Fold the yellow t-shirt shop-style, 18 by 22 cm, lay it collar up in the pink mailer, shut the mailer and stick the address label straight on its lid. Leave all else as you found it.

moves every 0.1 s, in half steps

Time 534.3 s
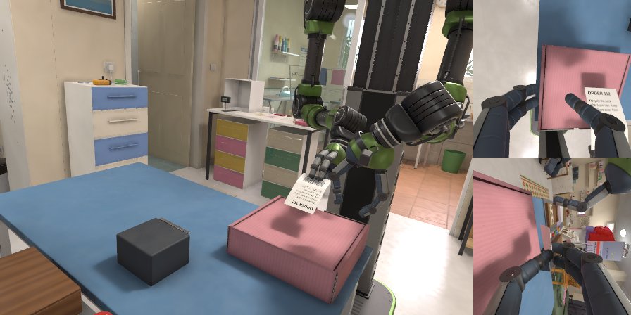C516 R556561432444527422484404478000t500494645i512507647m488508646e573528557 L566562397486599499419489558039t500529645i512472647m488473646e639519457

hold
R500502500
R499506498 L498498501
R498512497 L497498502
R496514495 L495498504500500497500
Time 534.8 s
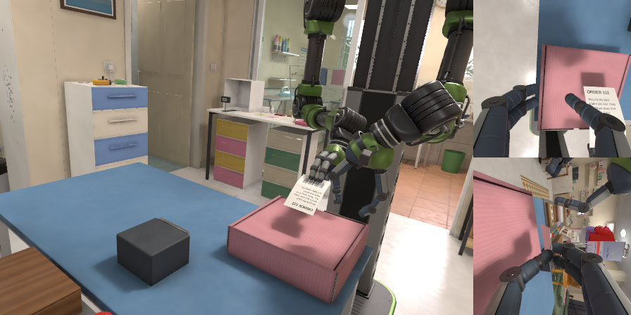C516 R556562432444527422484404478000t500494645i512507647m488508646e573528557 L566562397486599499419489558039t500529645i512472647m488473646e639519457

R496518495502500499500 L492500506
R495520494 L491500507500500497500
R495524494 L487500510500500497500
R496526495 L484498512500500497500
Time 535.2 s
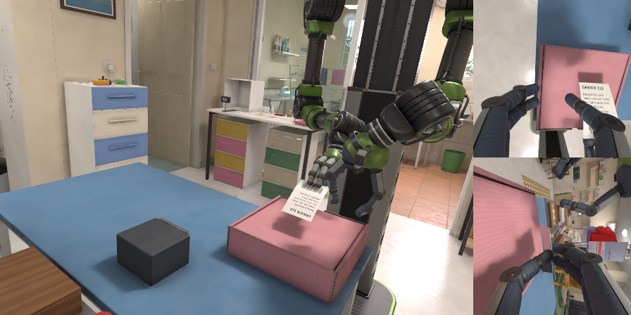C516 R555565430444528422484404477000t500494645i512507647m488508646e573529555 L565562398488599499419490558039t500529645i512472647m488473646e638519456

R496526495502500499500 L481500515500500497500
R498526497 L478500517500500497500
R496524498 L476500519499500496500
R497524500502500499500 L475500520499500496500
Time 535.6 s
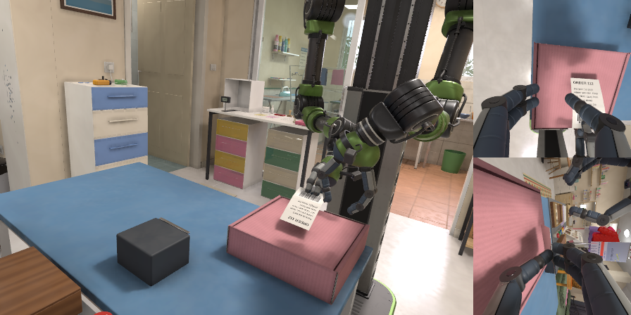C516 R555570429444529422483404476000t500494645i512507647m488508646e573529554 L561562400490599500419492558039t500529645i512472647m488473646e636518457

R500520500503500498500 L470506523501500494500
R501520502505500496500 L464512528501500494500
R501518502506500495500 L455522533499500493500
R501518502509500495500 L450530537499500493500
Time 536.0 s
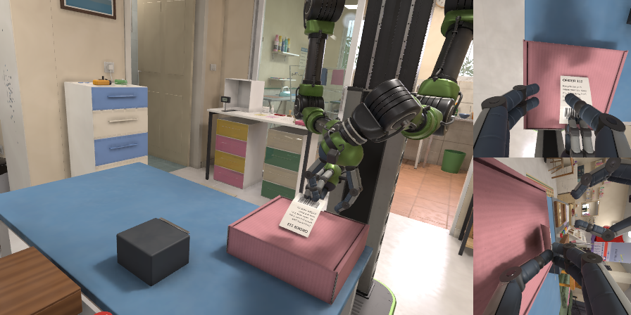C516 R554574429445532423481405474000t500494645i512507647m488508646e573529553 L555564405494600500419495558039t500529645i512472647m488473646e632517457

R502516503511500494500 L448534538499500493500
R504516505509500493500 L453538537499500493500
R504514505511500491500 L462538530501500494500
R502514503513500490500 L472536522501500494500
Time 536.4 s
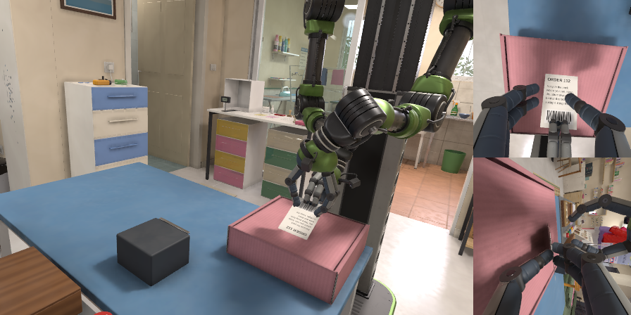C516 R555577430446539425477408468000t500494645i512507647m488508646e573529551 L546571411499600500419499558039t500529645i512472647m488473646e627515458

R502512503513500490500 L481534515
R502514503514500489500 L489534511
R504512505513500490500 L492530509
R504510505514500492500 L495526507
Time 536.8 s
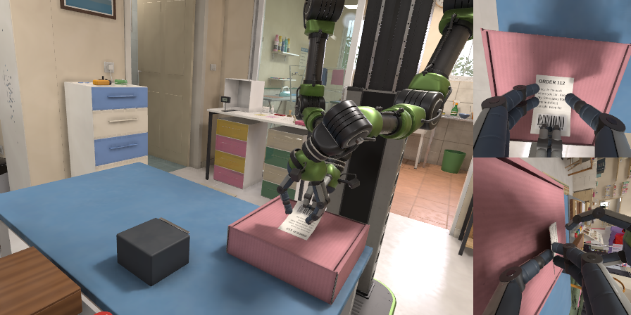C516 R555580430449548429472412461000t500494645i512507647m488508646e574528549 L543577413500600500419500558039t500529645i512472647m488473646e624514457

R504508505512500493500 L497522505
R502506503509500493500 L498520504
R502506503506500495500 L498516504
R501506504505500496500 L500514503
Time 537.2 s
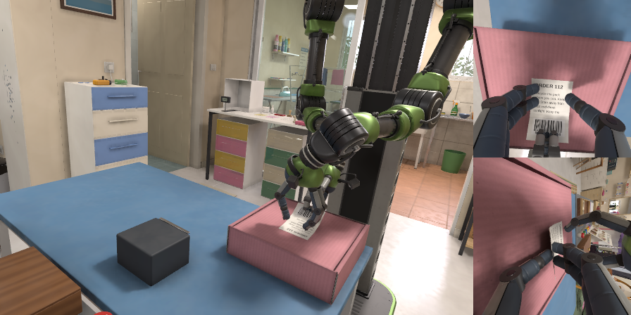C516 R555582430451554432468416456000t500494645i512507647m488508646e574528547 L543581414500600500419500558039t500529645i512472647m488473646e624514457

R501504504503500498500
R501500502
hold
R501498502
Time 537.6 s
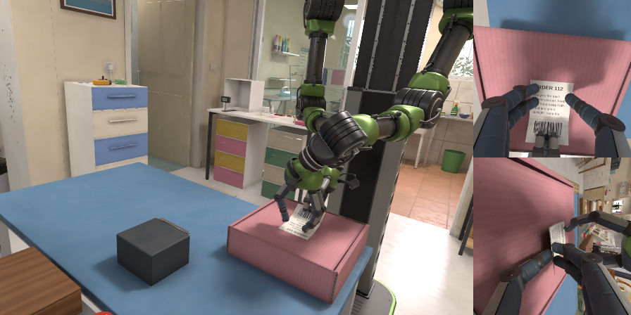C516 R555582431452556433467417455000t500494645i512507647m488508646e574528546 L543582414500600500419500558039t500529645i512472647m488473646e624513457

hold
hold
L501502502
L501504502
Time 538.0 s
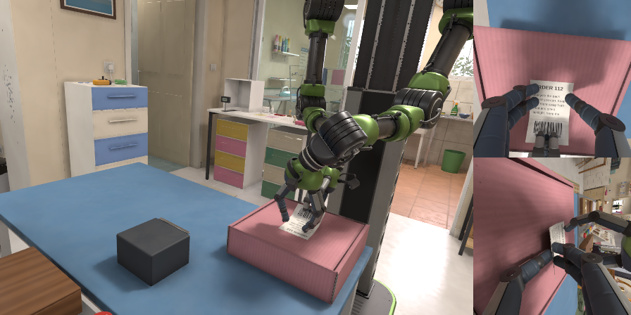C516 R555582431452556433467417455000t500494645i512507647m488508646e574528546 L543582414500600500419500558039t500529645i512472647m488473646e624513457

L501504502
L501504502
L501504502
L501506502
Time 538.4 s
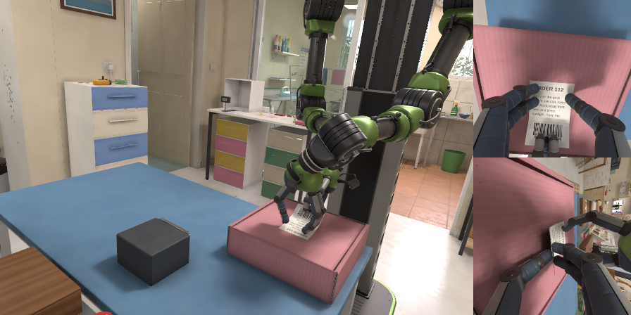C516 R555582431452556433467417455000t500494645i512507647m488508646e574528546 L543583414500600500419500558039t500529645i512472647m488473646e623513457

L501506502
L501506502
L501504502
L501504502
